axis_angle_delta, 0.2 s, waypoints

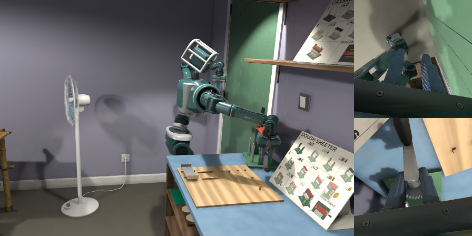R 244 -664 107, 9 26 -96, -97 25 -3, 22. L 329 357 319, 0 0 -100, 86 -52 -1, 27. Base. Camera -511 -1954 630, 20 95 -23, 98 -20 4

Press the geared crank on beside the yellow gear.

right position: 1.4 1.8 0.0; rotation: 0.98 -0.14 -0.16 9.5; gripper: 0.9
left position: 0.0 0.0 0.0
base: 0.0 0.0 0.1
